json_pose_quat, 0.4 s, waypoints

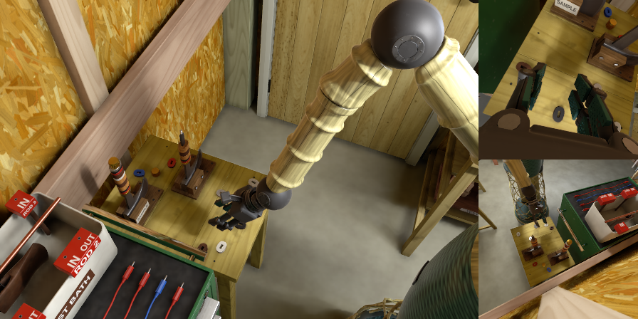R 693 114 101, 54 26 -80, 42 -91 0, 50. Camera 285 525 1215, 36 -43 -82, -76 -65 0
{"arm": {"position": [0.693, 0.114, 0.101], "rotation": [0.070, -0.927, -0.206, -0.306], "gripper": 0.050}}

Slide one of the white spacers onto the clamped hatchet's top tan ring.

{"arm": {"position": [0.666, 0.161, 0.053], "rotation": [0.025, -0.946, -0.088, -0.311]}}
